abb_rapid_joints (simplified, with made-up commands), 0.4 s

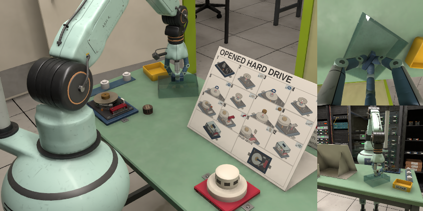R joints -2 48 81 0 47 -29, 589 24 59, 0 0 -100, 85 53 0, 10, tips 0 -16 146, 9 7 144, -10 7 144. Torso joints 316. Base. Camera -576 -669 748, 71 48 -51, 53 -85 -6
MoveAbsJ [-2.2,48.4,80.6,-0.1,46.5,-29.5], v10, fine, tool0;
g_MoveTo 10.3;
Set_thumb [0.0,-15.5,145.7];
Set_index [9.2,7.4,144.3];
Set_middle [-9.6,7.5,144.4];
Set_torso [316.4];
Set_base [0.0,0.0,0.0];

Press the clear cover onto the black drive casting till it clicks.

MoveAbsJ [-2.2,46.6,80.7,-0.1,48.2,-29.5], v50, fine, tool0;
g_MoveTo 0.0;
Set_thumb [0.0,-3.2,140.6];
Set_index [-1.9,-1.7,137.5];
Set_middle [1.9,-0.6,137.3];
